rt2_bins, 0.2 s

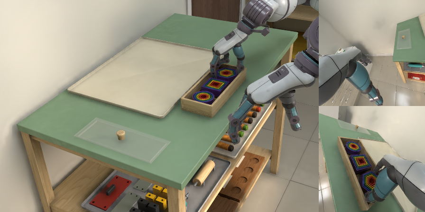R 612 -198 43, 0 1 -100, 94 34 0, 49, tips 22 11 153, 21 104 155, 9 56 79. L 468 442 257, 0 0 -100, -94 -35 0, 119, tips 22 14 152, 30 -130 154, 6 -130 154. Base. Camera 492 1254 843, 22 -81 -54, -97 -22 -6

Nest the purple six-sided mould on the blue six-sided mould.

0 128 128 128 128 128 128 148 128 127 128 128 128 128 128 128 128 128 128 128 128 128 128 0 128 128 128 128 128 128 128 128 128 128 128 128
